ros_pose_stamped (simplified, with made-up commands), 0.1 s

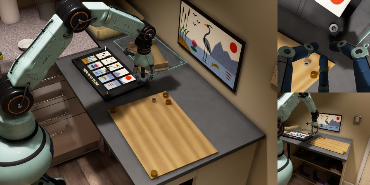R 544 107 75, -1 0 -100, 98 20 -1, 23, tips 0 -19 146, 17 10 146, -17 10 146. Base. Camera 7 -1197 1171, 28 71 -64, 93 -37 0
pose: {position: {x: 0.5436, y: 0.1073, z: 0.0749}, orientation: {x: -0.634, y: -0.773, z: 0.001, w: 0.004}}
gripper: {position: 0.0231}
thumb: {thumb_x: 0.0000, thumb_y: -0.0193, thumb_z: 0.1461}
index: {index_x: 0.0174, index_y: 0.0098, index_z: 0.1462}
middle: {middle_x: -0.0169, middle_y: 0.0096, middle_z: 0.1461}
base: {forward: 0.0000, left: 0.0000, turn_left: 0.000}

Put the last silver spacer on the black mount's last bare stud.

pose: {position: {x: 0.5526, y: 0.0510, z: 0.0749}, orientation: {x: -0.600, y: -0.800, z: 0.005, w: 0.003}}
gripper: {position: 0.0241}
thumb: {thumb_x: 0.0000, thumb_y: -0.0191, thumb_z: 0.1463}
index: {index_x: 0.0180, index_y: 0.0099, index_z: 0.1462}
middle: {middle_x: -0.0171, middle_y: 0.0098, middle_z: 0.1461}
